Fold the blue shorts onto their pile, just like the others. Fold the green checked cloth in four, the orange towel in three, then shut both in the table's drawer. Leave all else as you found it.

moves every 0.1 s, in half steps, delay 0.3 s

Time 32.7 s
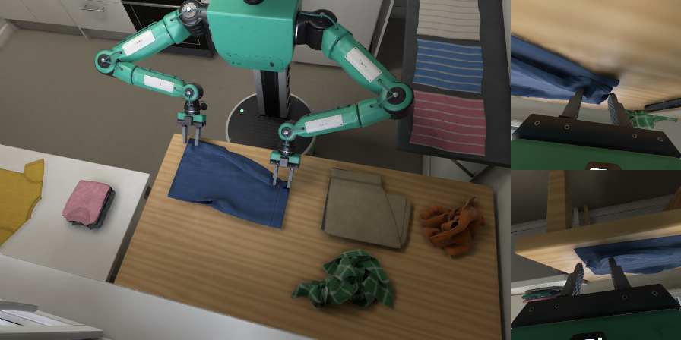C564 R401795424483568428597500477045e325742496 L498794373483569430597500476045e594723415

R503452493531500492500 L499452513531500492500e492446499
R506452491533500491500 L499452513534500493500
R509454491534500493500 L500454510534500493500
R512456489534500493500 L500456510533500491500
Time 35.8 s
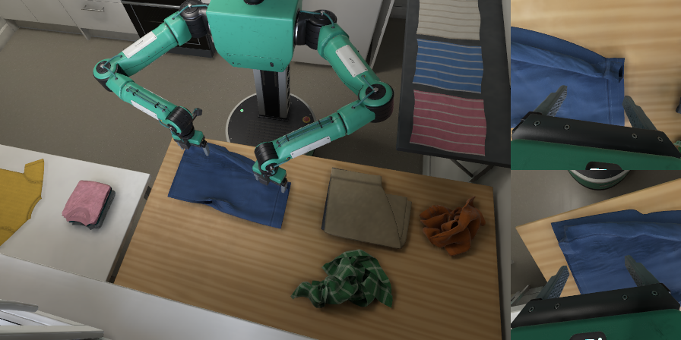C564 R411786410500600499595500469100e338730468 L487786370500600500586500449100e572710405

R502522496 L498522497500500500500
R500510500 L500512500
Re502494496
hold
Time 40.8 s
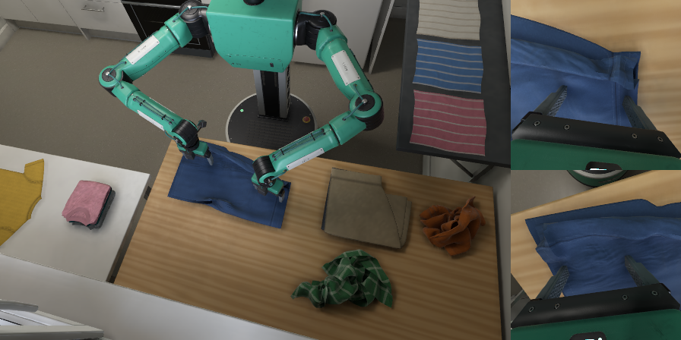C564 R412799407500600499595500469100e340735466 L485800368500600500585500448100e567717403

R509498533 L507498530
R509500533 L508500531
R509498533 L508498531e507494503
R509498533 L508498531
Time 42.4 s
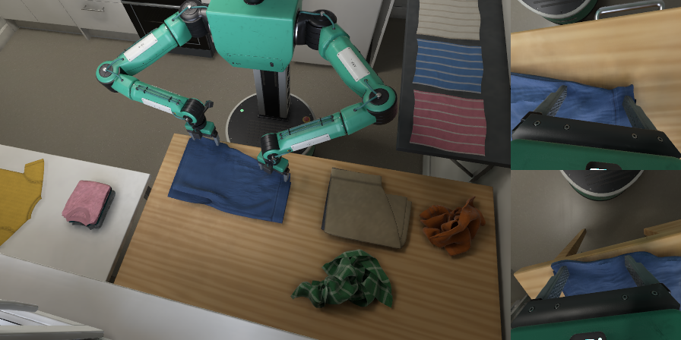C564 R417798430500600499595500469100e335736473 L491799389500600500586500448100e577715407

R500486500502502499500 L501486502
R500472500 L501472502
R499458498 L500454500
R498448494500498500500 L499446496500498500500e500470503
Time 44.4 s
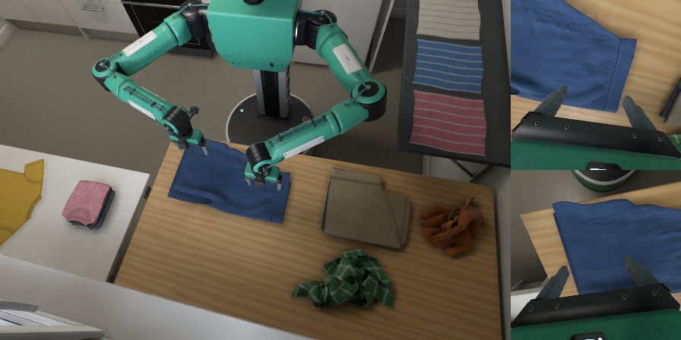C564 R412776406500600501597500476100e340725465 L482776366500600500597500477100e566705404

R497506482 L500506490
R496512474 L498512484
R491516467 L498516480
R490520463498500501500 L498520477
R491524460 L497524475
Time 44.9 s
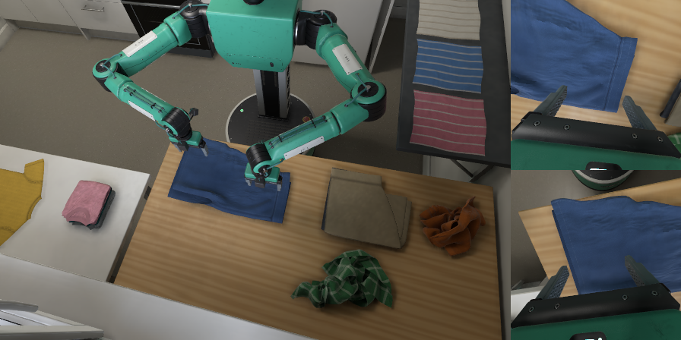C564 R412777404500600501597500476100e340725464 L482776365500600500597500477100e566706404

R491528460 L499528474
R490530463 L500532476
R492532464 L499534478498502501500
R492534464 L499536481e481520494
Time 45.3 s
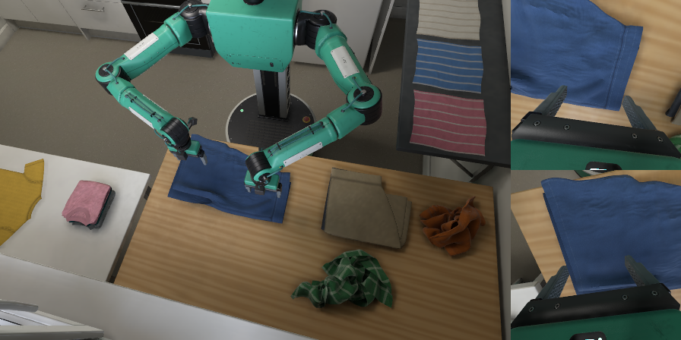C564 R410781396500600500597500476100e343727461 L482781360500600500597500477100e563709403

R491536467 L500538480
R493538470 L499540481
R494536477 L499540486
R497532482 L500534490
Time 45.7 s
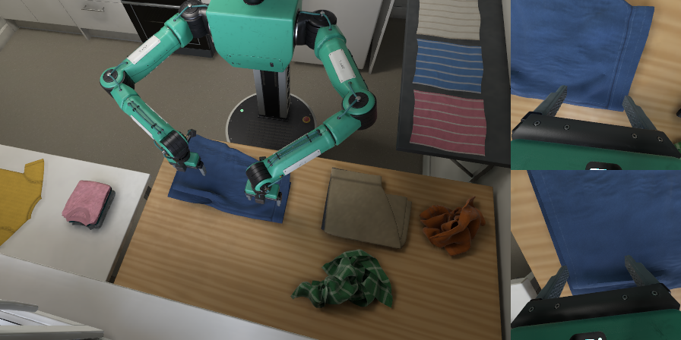C564 R408788388500600500597500476100e346731458 L482789355499600500597501476100e560713402

R497524490e512506489 L501526494
R498518494 L502516496
L502508499
hold
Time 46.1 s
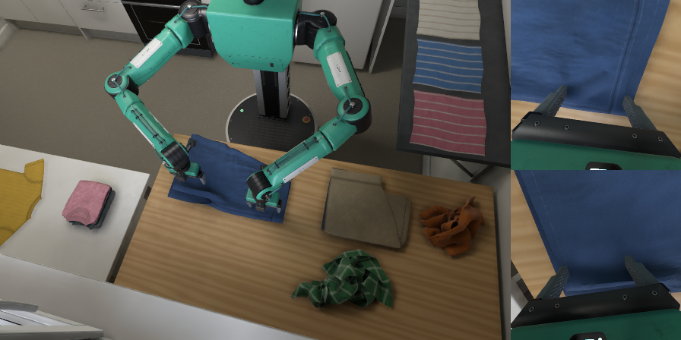C564 R406796382500600500597500476100e349735456 L481797352499600500597501476100e558718401

R501498502
hold
hold
R498500494 L498498494
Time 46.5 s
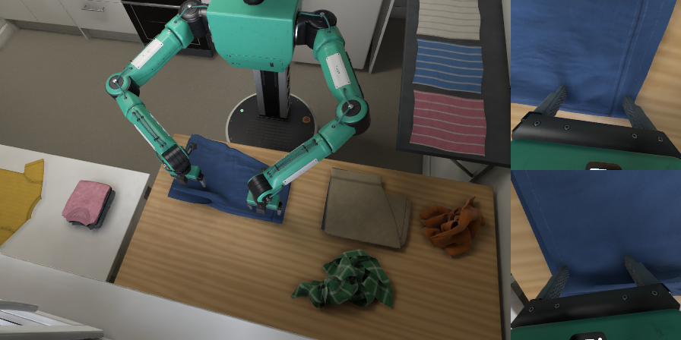C564 R406799381500600500597500476100e350735455 L481800351499600500597501476100e557719401

R498500487 L497498485
R497498482 L494498482
R496498481 L494498482
R496498481 L496498481
R496498484 L497498482
L497498490
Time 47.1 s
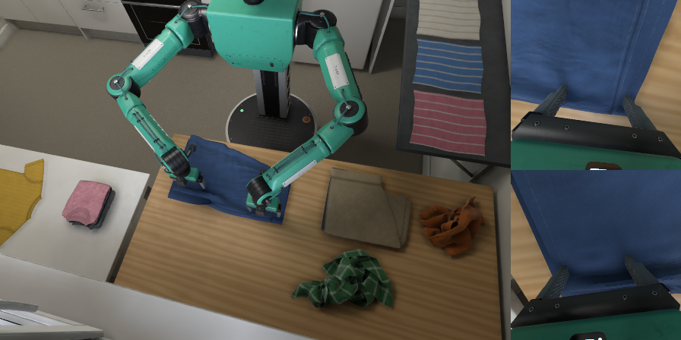C564 R406799379500600500597500476100e351735454 L481800348499600500597501476100e555720400

hold
hold
hold
hold
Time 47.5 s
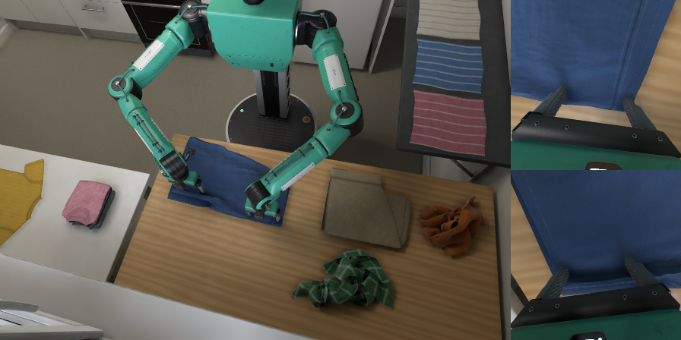C564 R405799376500600500597500476100e353735452 L480800344499600500597501476100e552721400

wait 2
R500498497 L499498496e485500496
R498498494 L496498488e478502496
R500500493 L496498484e476504498
R498500494 L497500485
L499498491
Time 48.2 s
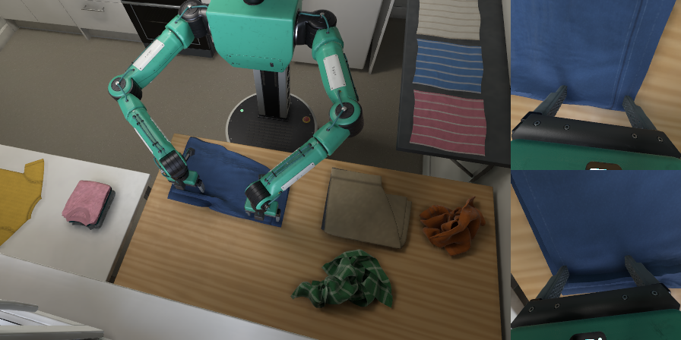C564 R405799375500600500597500476100e353735452 L480800344499600500597501476100e552721400

hold
R501498502
hold
R500496500498498501490 L501496502500500500490
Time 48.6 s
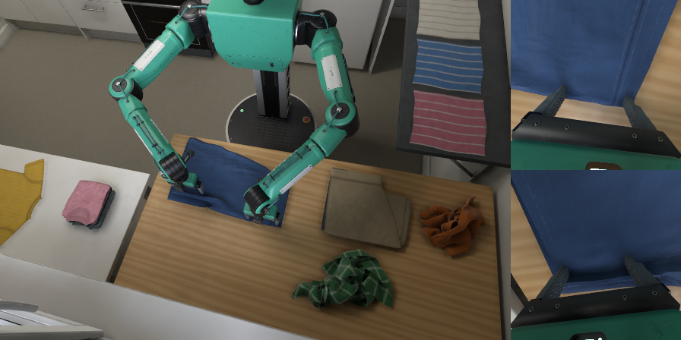C564 R404799374500600500597500476100e353735452 L479800341499600500597501476100e549721399

R500486500500498500490 L500484500500500500490
R500472503500500500490 L500470500500500500490
R501456504500502500490 L501456502500500500490
R502442506500500500476 L505448504500500500476
R505434511 L509442509
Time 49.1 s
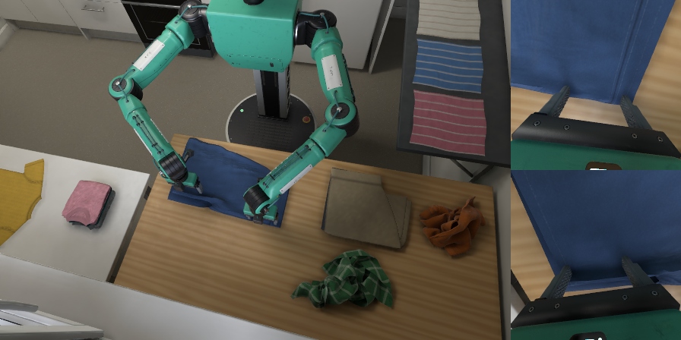C564 R404797374500600500597500477090e353734452 L479798341499600500597501476084e549721399

R508434521e492468503 L514440512
R512436531 L520444518e520470503
R514440537 L527448520e526470506
R517444544 L529454523e533474508
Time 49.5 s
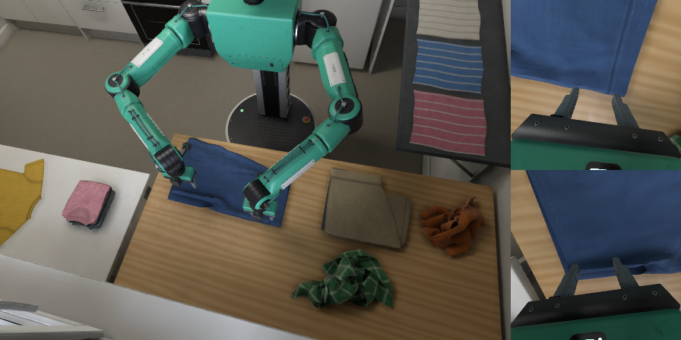C564 R405786375500600500597500477060e352730452 L480787341499600500597501476060e551716400

R518450549500500500500 L533460525
R521454554 L537466528
R522460555 L538472529
R522464551 L534478527
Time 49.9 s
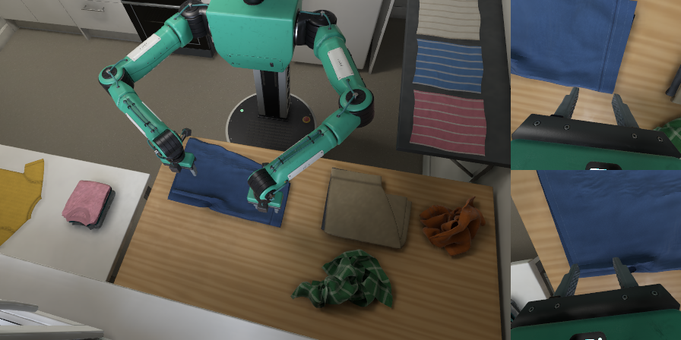C564 R408773383500600500597500477060e349724455 L485777345499600500597501476060e558709401

R518472546 L530484525
R514480537 L524490520
R511486526 L518494514
R506492515 L510496507
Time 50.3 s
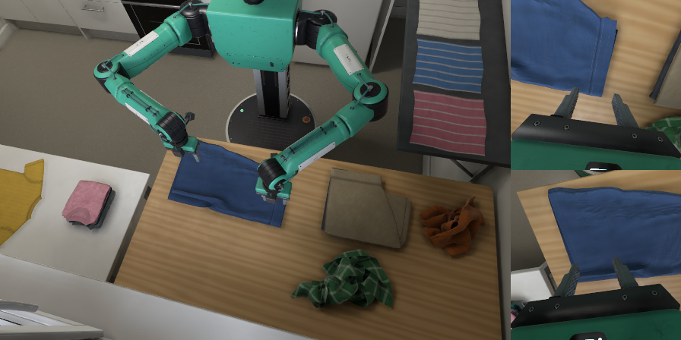C564 R412766394500600499597500477060e345720458 L493772351499600500597501476060e568706404

R502498506
hold
hold
R500498503 L500498503
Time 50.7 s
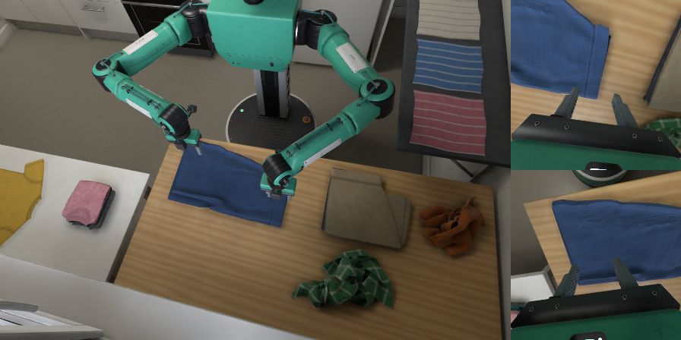C564 R414763398500600500597500477060e344719459 L496771353499600500597501476060e572705406

R498498504 L498498504
R496498505 L495498504 B501501501
R493498507 L492498506 B501502502
R491498509 L489498505 B502503503
R489498513500502500500 L486498508 B502504503
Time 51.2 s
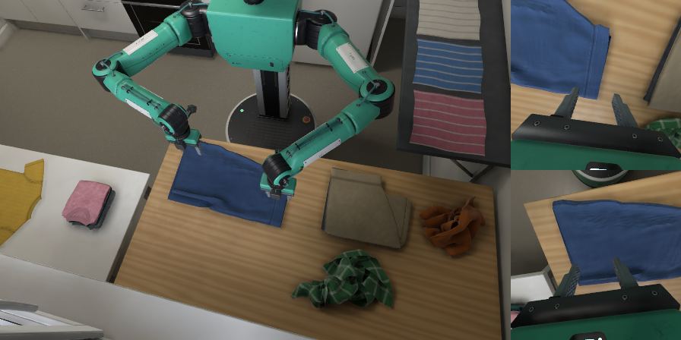C564 R414764398500600500597500477060e344719459 L496771353499600500597501476060e572705406

R486498515 L483498510500502500500 B503505504
R483500514 L481498511e482496496 B503506504
R480498517500502500500 L478498511500502500500 B504506505
R478498521e484498519 L474498511 B505507506
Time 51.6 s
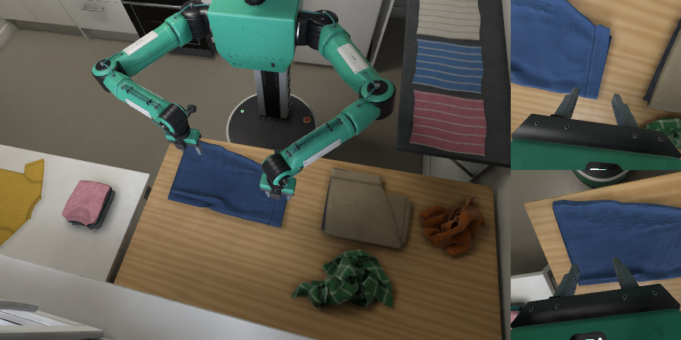C564 R414763399500600500597500477060e344720459 L495771353499600500597501477060e573705405

R476498522500504500500e481494526 L471498514500502500500 B505508507
R475500523 L469498515498504501500 B505509507
R471498525500504500500 L468500518500504500500 B505509508
R470492527 L463492517500504500500e469492491 B506510509
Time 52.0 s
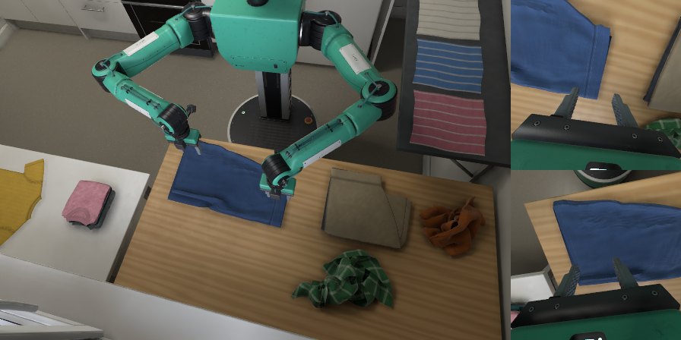C564 R414763398500600500597500477060e344720459 L495771353500600500597500477060e573704403

R467498529500504500500 L460498519500504500500 B507510509
R464500528 L458500520 B507511509
R463500531500504500500 L458502520500504500500 B507512510
R462498532500504500500 L455498520500504500500 B508513511
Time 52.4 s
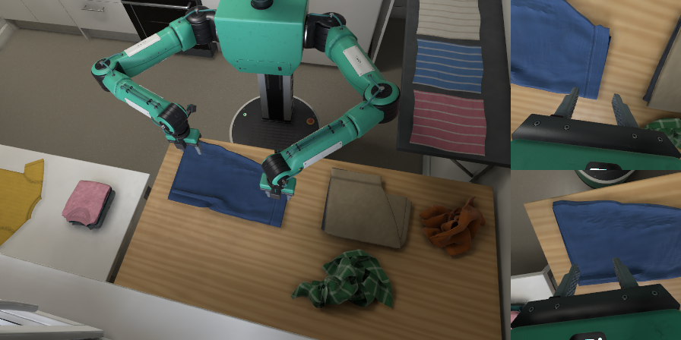C564 R414763399500600500597499477060e344719459 L495770353500600500597500477060e575704401

R463496534500504503500 L455496523500506500500 B508513511
R460498534501506502500 L452498522e460498492 B508513511
R458498538500506500500 L450500523500504500500e461496494 B508513512
R456498539500504500500 L449498525498506501500 B509514512
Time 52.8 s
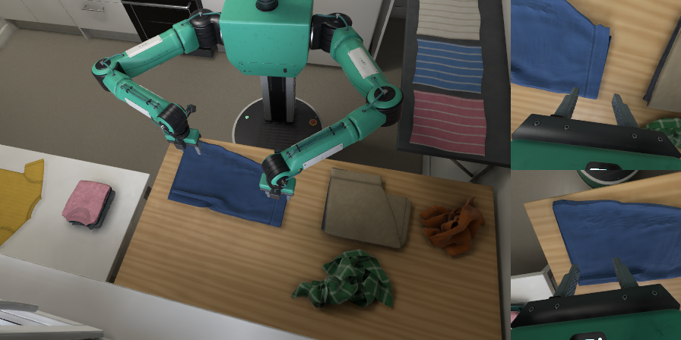C564 R414763398500600499597499477060e344719460 L495771353500600500597500477060e576704398

R456498539500504500500 L449498525498506501500 B509514513
R456498539500506500500 L448498523500504500500 B509515513
R455498540500506500500 L446500524500504500500 B509515513
R453498541501506502500 L445498527500506500500e454500494 B509515512
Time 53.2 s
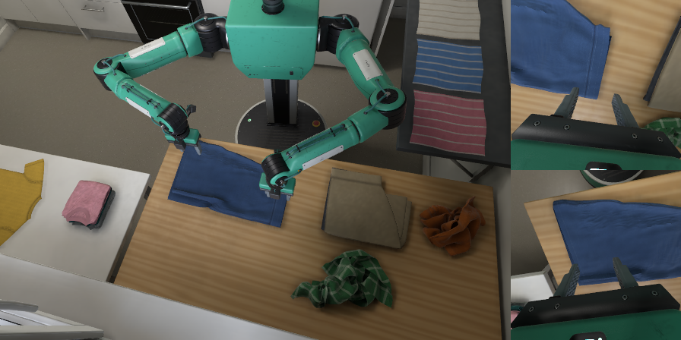C564 R413764399500600499597500477060e345720461 L495771353500600500597500476060e578703395

R455498540 L445498527500506500500e455498495 B509515513
R455498540500504500500 L444498525500506500500e452500495 B510516513
R455498540500506500500 L444500525e453500497 B510516513
R454498538500506500500 L447500526501504502500 B509515513
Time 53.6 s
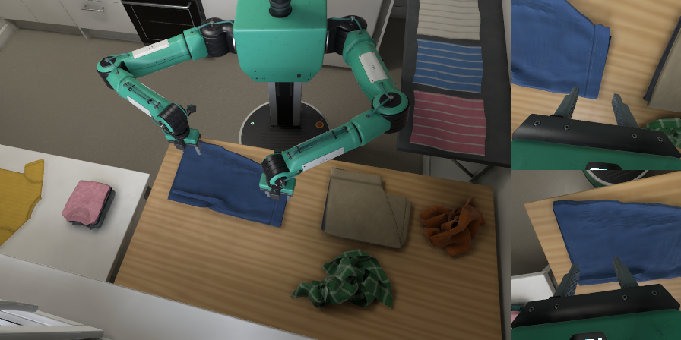C564 R413764399500600499597500477060e347720463 L495771353500600500597500476060e579703392

R452498539500506500500 L447498526500506500500 B509515513
R452496542500506500500 L445496527498506501500 B509515513
R455496540 L444498525498506501500 B509515513
R458498538501504502500 L448500523500506500500 B509515513
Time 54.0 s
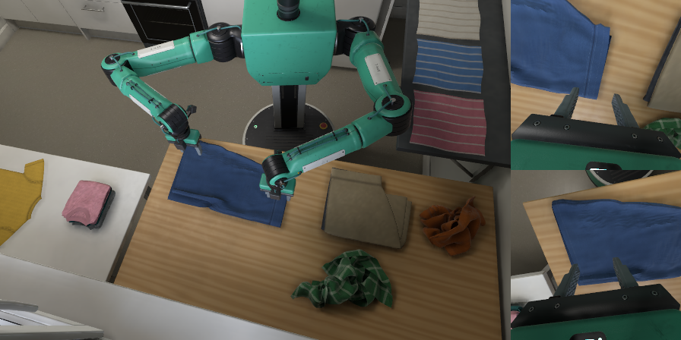C564 R414764398500600499597499477060e350720466 L495771353500600501597500477060e580703389

R456498539501506502500 L449498525500504500500 B509515513
R456498539500506500500 L449498525500504500500e451500501 B509514512
R458496538500504500500 L450498523498504501500e451500501 B509514512
R460498536500504500500 L450498523498506501500e455498503 B509513511
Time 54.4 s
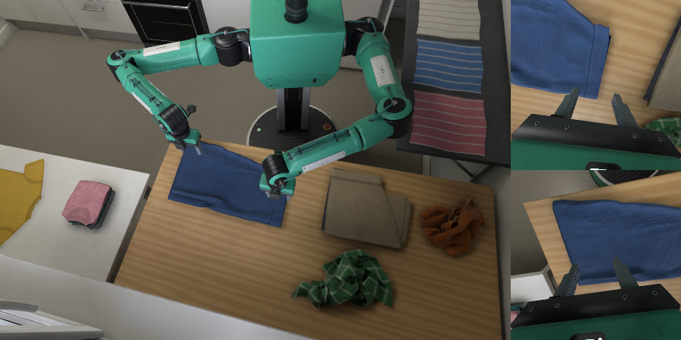C564 R414764398500600500597500477060e355721470 L495771353500600500597500476060e581704387

R462498532500504500500 L455498523 B508513511
R463498531500504500500 L456498522500504500500 B507512511
R465498533501504502500 L456498522500504500500 B507512511
R466498532500504503500 L460498519500504500500 B507512510
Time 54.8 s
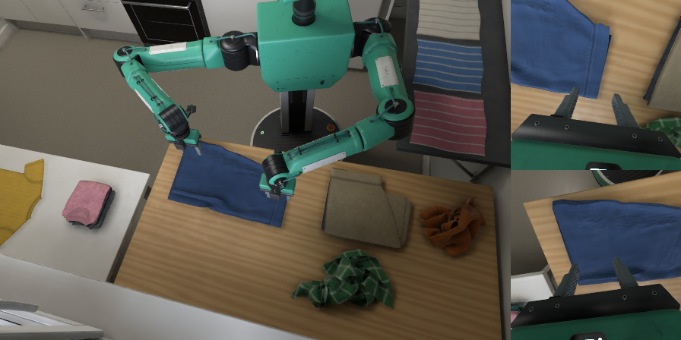C564 R414764398500600499597499477060e360720474 L495771353500600500597500476060e582703385

R467498529500504500500 L461498518500504500500 B507511509
R470498527500504500500 L466498517501504502500 B506510508
R470496527500504500500 L466498517 B506509508
R473498524 L467498516498504501500 B506509508
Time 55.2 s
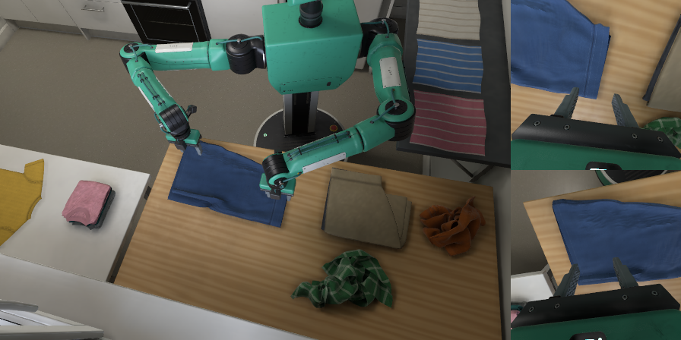C564 R414764398500600499597500477060e366720477 L496771353500600500597500477060e582704385

R476498522500504500500e501506529 L472498515 B505508507
R480498520 L475498513500502500500 B504508506
R480496520 L478498514500502500500 B504507506
R483498517500502500500 L479498512 B504506505
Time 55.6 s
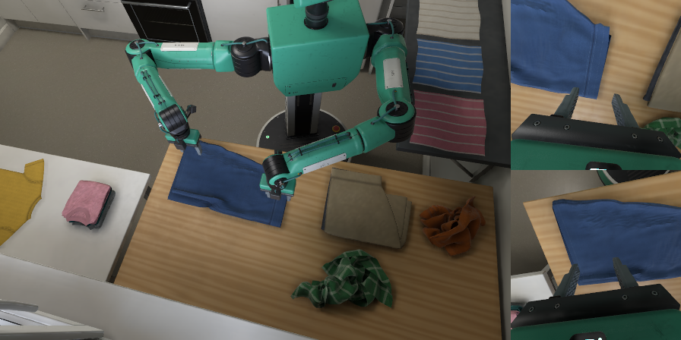C564 R414764398500600500597500477060e371720480 L495771353500600500597500476060e583705384

R487498512 L484498509500502500500e479496505 B503505504
R488498511 L487498507 B503504504
R491496511 L490498507 B502503503
R494498509 L492498506 B502502502
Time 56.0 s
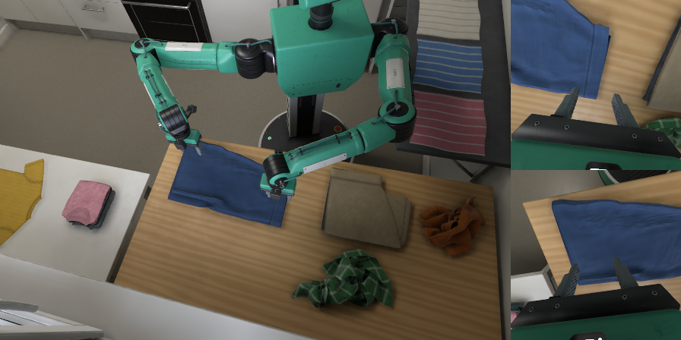C564 R414764398501600500597499477060e375721482 L496771353500600500597500477060e583705384

R497498507
R501498504498502501500 L500496503 B500501501
R501498502 L501498502
hold
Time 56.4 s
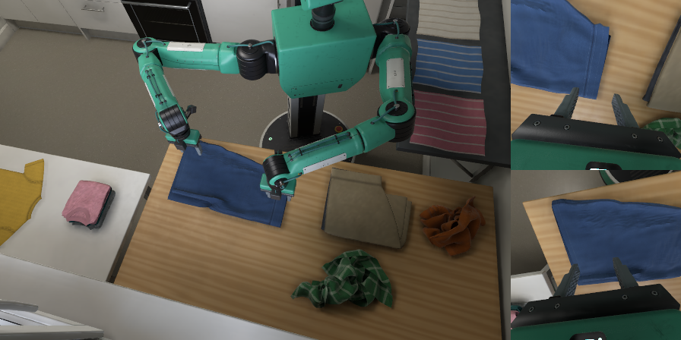C564 R414764398501600500597499478060e377721483 L496771353500600500597500477060e583705384

hold
hold
R505498494500492500496 L502498503500500500497
R511498487500484500500 L503498508
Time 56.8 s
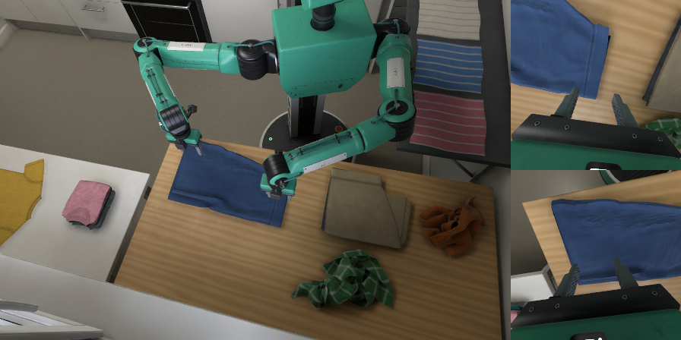C564 R414764398500600499597500477060e377721483 L496771353500600500597500477060e583704384

R514498478500476500500 L504498509
R516498471500472500500 L504498512
R518498467500466500500 L504498512
R522498465500462500500 L505498514
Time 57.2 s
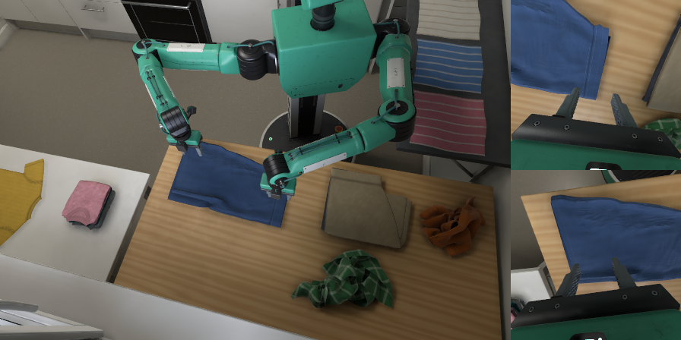C564 R415764396500600499599499484056e377721481 L496771353500600500597500477057e583704384

R523498464498462501500 L505500514
R523498464498462501500 L503500515
R523498466500462500500 L503500515
R523500466500462500500 L502500513
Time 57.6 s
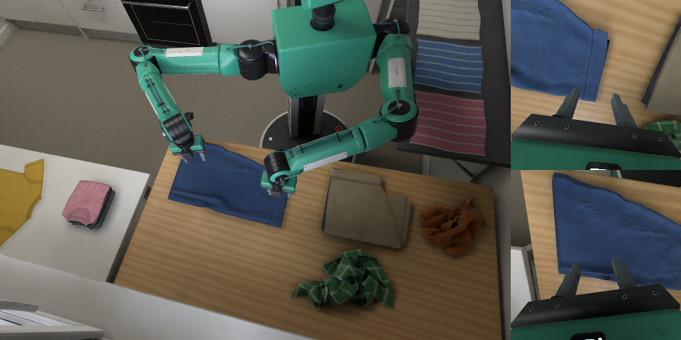C564 R419764389501600500600499510056e376720472 L496771355500600500597500477057e584704384

R525500467500462500500 L502502513
R525500467500462500500 L505502514
R527498469498462501500 L505502514
R527498469498462501500 L504500512
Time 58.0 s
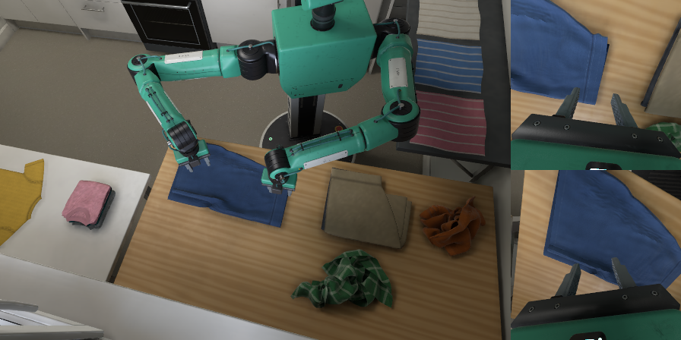C564 R424764381501600500593499536056e376720462 L497771358500600500597500477057e585704384

R527500469500462500500 L502500513
R527502469500462500500 L504502512
R528500470500462500500 L504502512
R529500472498462501500 L504502512
